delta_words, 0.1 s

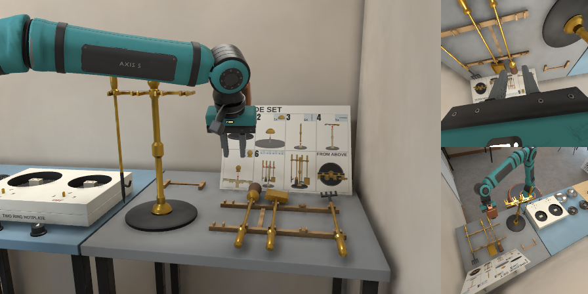R 29 221 890, 7 90 44, -99 0 16, 30. Base. Camera 425, 0 23 97, 100 2 0

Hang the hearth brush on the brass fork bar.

R right 18 down 57 away 16 tipaway 5 cw 1 tipright 1 B500500500
